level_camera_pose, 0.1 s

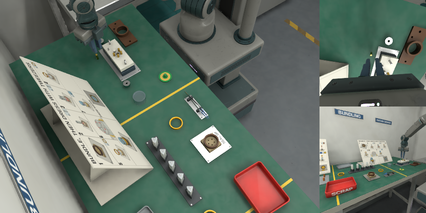R -275 910 787, 0 100 0, 62 0 79, 14. Camera 980, -4 86 50, 100 5 0
R431728447500600500562500579014

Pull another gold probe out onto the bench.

R441726444500600500562500578014
